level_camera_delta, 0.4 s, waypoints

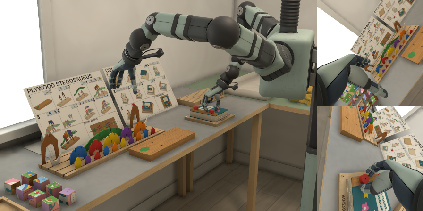R 254 619 1949, 1 100 0, -100 1 -8, 33, tips 12 16 105, 20 62 105, 5 62 106, -8 34 55. L -112 368 1391, 0 100 -1, 68 -1 -73, 81, tips 13 10 103, 18 -89 104, 3 -89 105, -11 -90 102. Base. Camera 694, 0 30 96, 100 0 0

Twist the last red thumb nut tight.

R501501498499397501501t500500500i500500500m500500500r500500500 L500500500500500500500 B500500500
